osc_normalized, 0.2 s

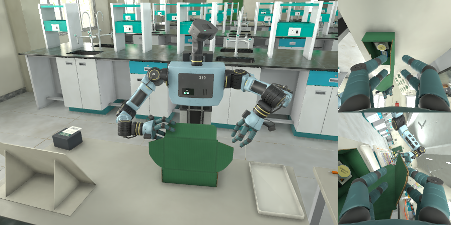R 499 -83 249, 1 100 0, 31 0 95, 36, tips 18 -23 131, 19 29 130, -19 24 131, -19 -23 131. L 554 193 257, -1 -50 -87, 100 -1 0, 30, tips 18 23 131, 19 -23 131, -19 -23 131, -19 23 131. Base. Camera 1485 40 771, -91 -13 -40, -14 99 -1

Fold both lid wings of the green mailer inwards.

[0.048, 0.001, 0.036, -0.002, 0.223, -0.013, 0.43, 0.000, 0.000, 0.000, 0.000, -0.021, 0.010, 0.000, 0.000, 0.000, 0.000, 0.000, 0.000, 0.000, 0.000, 0.000, 0.000, 0.000, 0.000, 0.47, 0.000, 0.000, 0.000, 0.000, 0.000, 0.000, 0.000, 0.000, 0.000, 0.000, 0.000, 0.000, 0.000, 0.000, 0.000]
